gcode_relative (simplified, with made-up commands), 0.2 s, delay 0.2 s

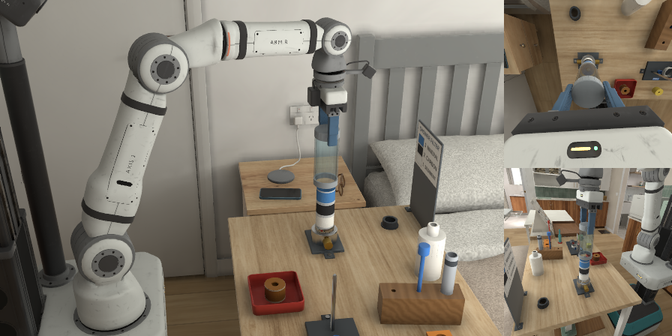R 572 132 1070, 1 0 -100, 2 -100 0, 55. Camera 211 -1063 1612, 14 88 -45, 99 -17 -3

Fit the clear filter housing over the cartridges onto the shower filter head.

G91 G1 X-0.9 Y-0.2 Z-19.6 A0.0 B0.0 C0.0 S45.2
